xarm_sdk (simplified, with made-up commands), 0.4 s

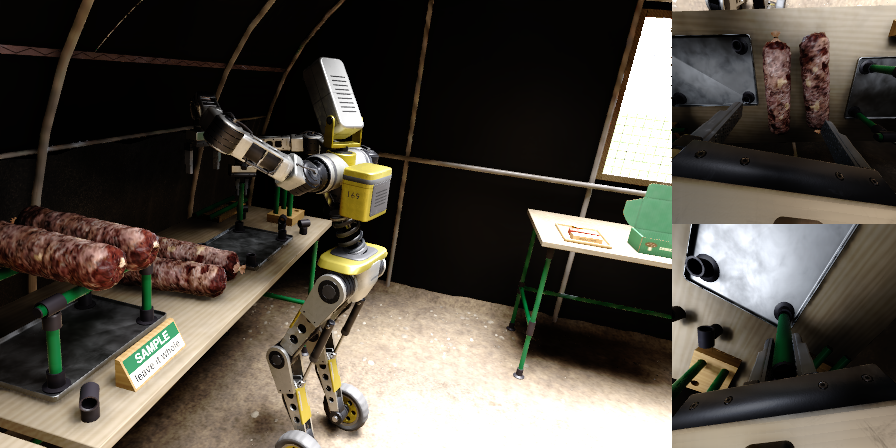R 580 -144 185, 0 0 -100, 54 84 0, 24. L 376 304 385, 0 0 -100, 0 100 0, 110. Base. Camera -734 1470 732, 44 -85 -30, -87 -49 11
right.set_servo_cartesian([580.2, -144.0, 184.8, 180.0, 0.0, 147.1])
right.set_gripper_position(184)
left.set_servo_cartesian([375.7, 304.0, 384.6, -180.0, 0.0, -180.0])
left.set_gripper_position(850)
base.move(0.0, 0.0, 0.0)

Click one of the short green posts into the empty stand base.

right.set_servo_cartesian([580.2, -143.2, 166.5, 180.1, 0.0, 147.1])
right.set_gripper_position(109)
base.move(-0.1, 0.0, 0.0)
